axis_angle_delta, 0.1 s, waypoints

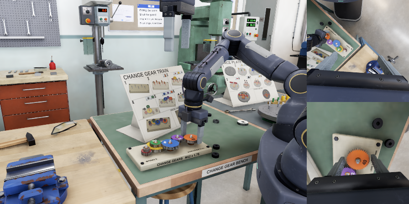R 421 -69 52, 0 0 -100, -90 44 0, 71. L 402 193 417, 0 0 -100, 0 100 0, 110. Base. Camera 206 764 449, 40 -87 -29, -91 -42 1

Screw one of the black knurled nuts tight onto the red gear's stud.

right position: 0.0 0.0 0.2; rotation: -0.05 -0.88 0.47 0.1; gripper: 7.1
left position: 0.0 -0.1 0.0; rotation: 0.14 -0.99 0.03 0.1
base: 0.0 0.0 0.0
